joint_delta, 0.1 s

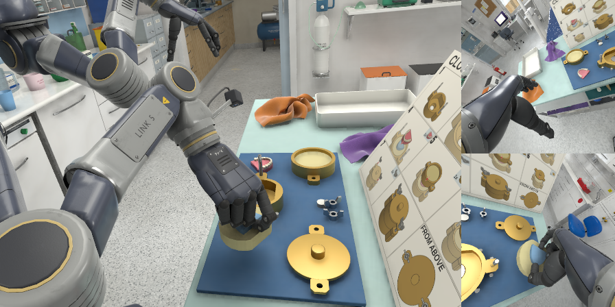R joints 53 69 -86 113 36 -116 105, 446 -283 81, 0 0 -100, 50 -87 0, 21, tips 18 22 107, 19 70 108, 6 45 63, -10 42 56, -22 42 51. L joints -43 82 49 112 -58 -116 -56, 460 181 262, 0 0 -100, -98 17 0, 96, tips 15 12 123, 21 -106 124, 4 -106 125, -13 -107 122, -28 -104 102. Torso joints 580. Base. Camera 365 -688 433, 16 87 -47, 97 -24 -11

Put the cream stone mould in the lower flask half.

R483582519505591505514485t501521491i502479490m500500500r500500500l500500500 L500500500501500500500500 B500500500
